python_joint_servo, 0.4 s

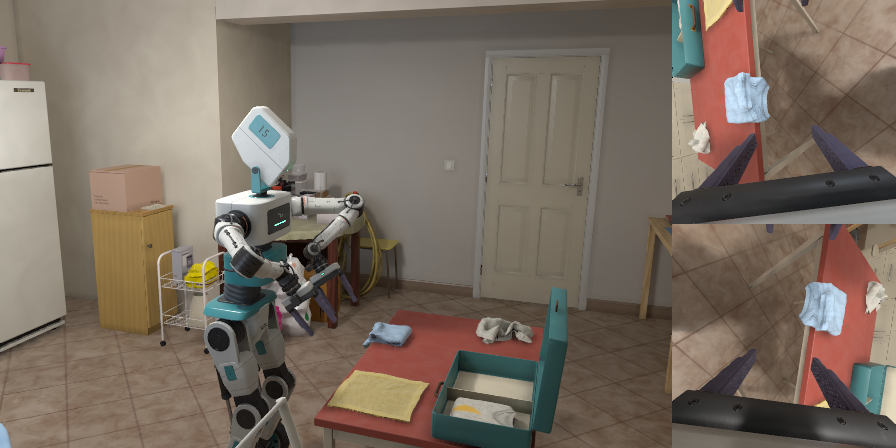R joints 81 51 -123 141 14 -70 19, 383 -150 74, 58 16 -80, 81 -1 59, 100. L joints 93 25 -132 136 23 -75 43, 383 88 72, 58 -15 -80, -81 -6 -58, 101. Torso joints 387. Base. Camera 1135 -2086 895, -33 92 -21, 94 34 0
right.servo_j([1.421, 0.887, -2.149, 2.458, 0.252, -1.228, 0.329])
right.gripper.move(0.100)
left.servo_j([1.628, 0.443, -2.307, 2.379, 0.397, -1.302, 0.754])
left.gripper.move(0.101)
torso.move(0.387)
base.move(0.000, 0.000, 0.000)

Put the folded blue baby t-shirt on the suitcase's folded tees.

right.servo_j([1.224, 0.735, -2.191, 2.343, -0.136, -1.390, 0.462])
left.servo_j([1.382, 0.460, -2.335, 2.290, -0.013, -1.473, 0.673])
